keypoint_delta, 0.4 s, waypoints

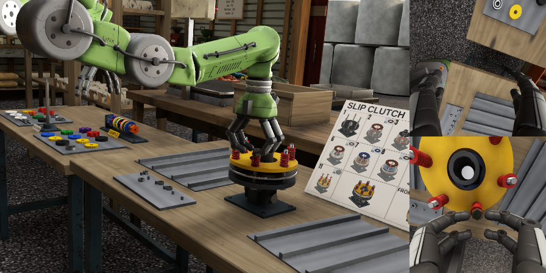R 130 272 1044, 0 100 -1, 80 0 -60, 22, tips 18 -19 131, 18 19 130, -18 18 130, -18 -18 130. L -358 215 1568, 0 100 0, 56 0 83, 126, tips 19 74 147, 18 -74 147, -18 -74 146, -18 74 147. Base. Camera 1250, 1 22 98, 100 -6 0

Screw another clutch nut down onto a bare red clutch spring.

R497500503518500493485500507t500509497i500487495m500488494r500512495 L500500500t500499501i500501500m500500500r500501499 B500500500
